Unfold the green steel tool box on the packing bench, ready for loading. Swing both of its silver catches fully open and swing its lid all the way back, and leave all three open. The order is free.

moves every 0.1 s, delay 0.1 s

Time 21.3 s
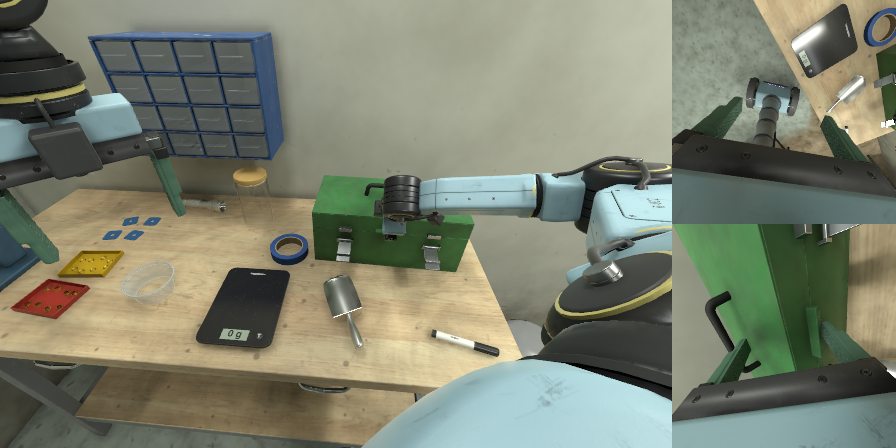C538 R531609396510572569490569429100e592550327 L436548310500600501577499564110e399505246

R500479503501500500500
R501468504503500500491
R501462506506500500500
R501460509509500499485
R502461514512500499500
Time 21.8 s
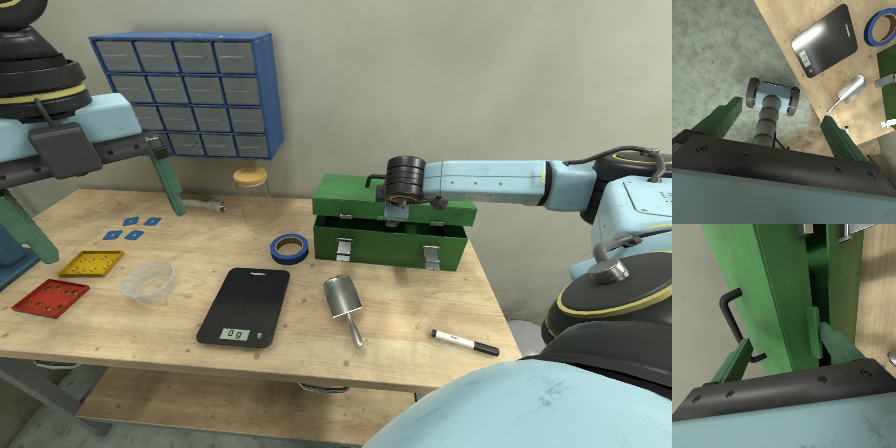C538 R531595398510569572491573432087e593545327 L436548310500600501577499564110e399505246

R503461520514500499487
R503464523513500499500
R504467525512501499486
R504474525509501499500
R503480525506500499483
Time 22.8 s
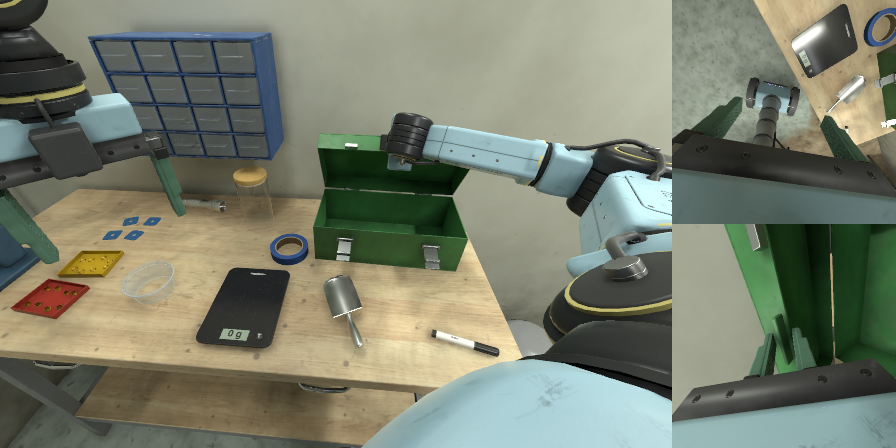C538 R534570419512546588494589455024e590547329 L436548310500600501577499564110e399505246

R503490528498500501500
R504492535497500501500
R505494538497500500494
R505498538498500500500
R505501536498501501500
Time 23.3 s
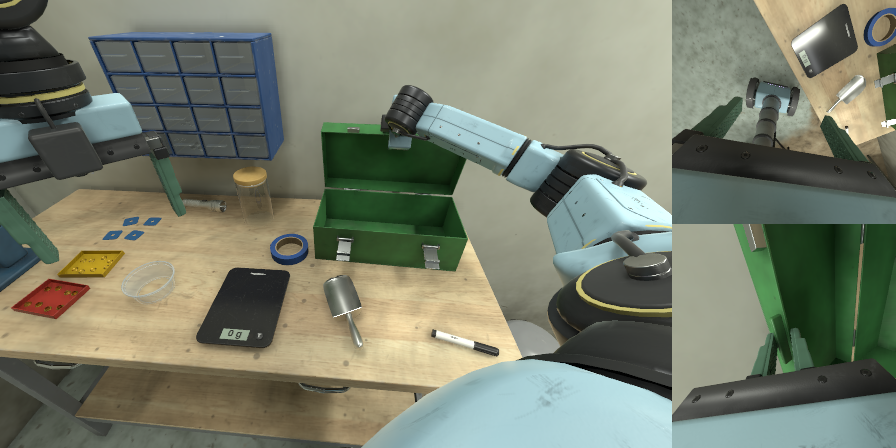C538 R537565437511551586494586450021e578552336 L436548310500600501577499564110e399505246

R505503533
R504505528499501500500
R503506522499501500505
R502505515499501500504
R501504507
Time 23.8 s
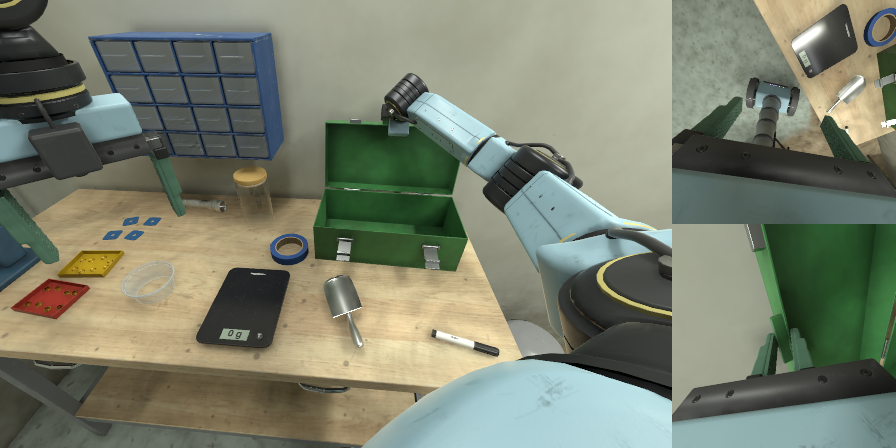C538 R539566452511553584493585448020e567553341 L436548310500600501577499564110e399505246

hold
R500502499
R500502499
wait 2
R500501498500500501510
R500501498500500501509
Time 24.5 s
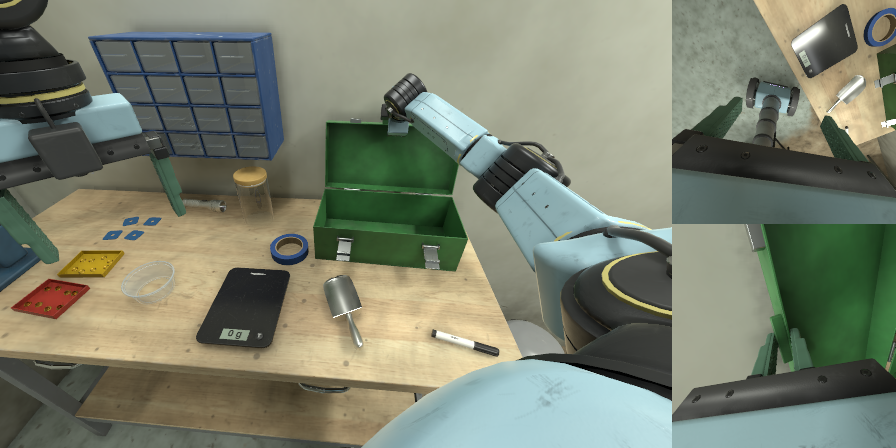C538 R539567454511553584494585448020e565552342 L436548310500600501577499564110e399505246

hold
R500500499
hold
hold
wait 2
R500496494500500500517
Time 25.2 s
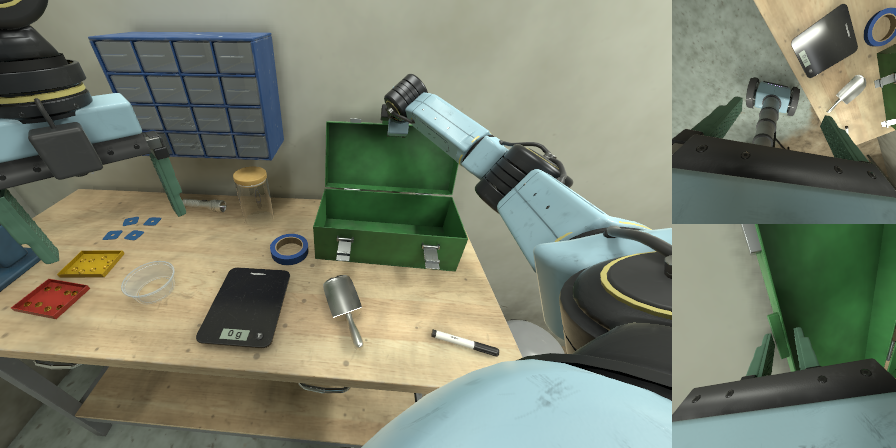C538 R539567454511553584493585447029e565552342 L436548310500600501577499564110e399505246

R499491487500500500539
R497483476
R495476466500500500539
R495470460
R495469459499500500530
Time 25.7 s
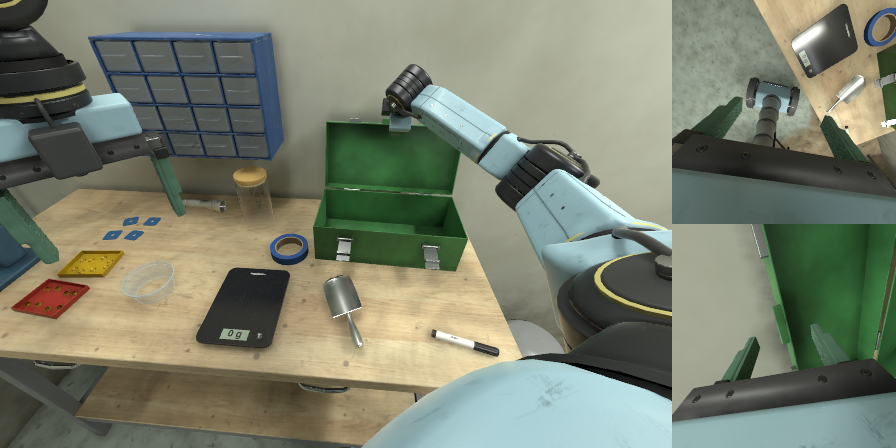C538 R537560444511553584493585448080e573551339 L436548310500600501577499564110e399505246

R496473466
R497480476
R498489488
R499496496
hold
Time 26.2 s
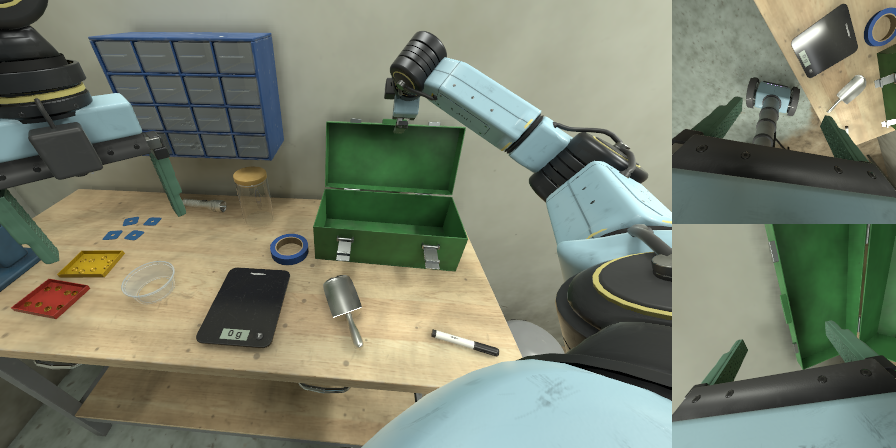C538 R535547428511553584493585447110e581546336 L436548310500600501577499564110e399505246

hold
hold
hold
hold
hold
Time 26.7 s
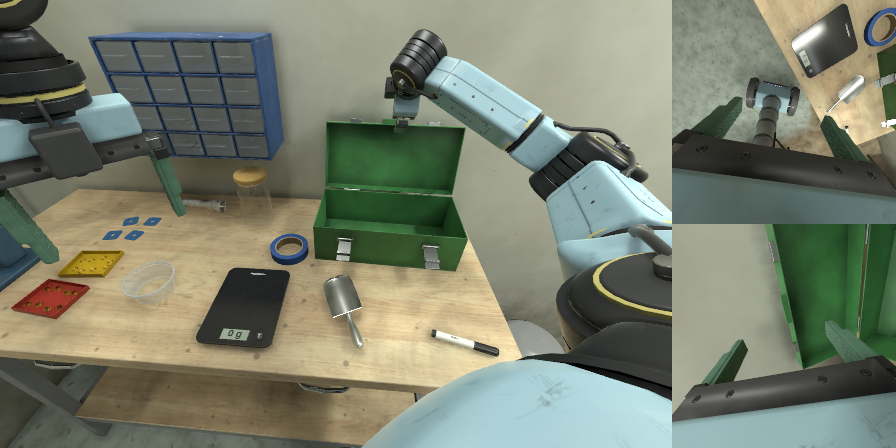C538 R535547428511553584493585447110e581546336 L436548310500600501577499564110e399505246

hold
hold
hold
hold
hold
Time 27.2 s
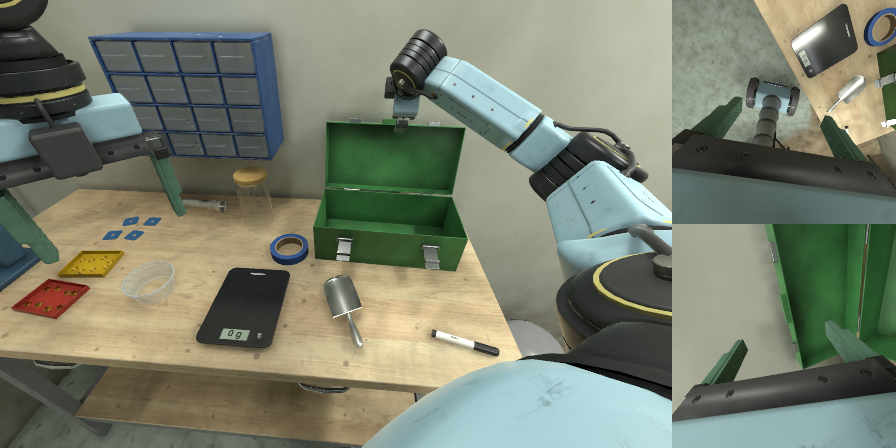C538 R535547428511553584493585447110e581546336 L436548310500600501577499564110e399505246

done
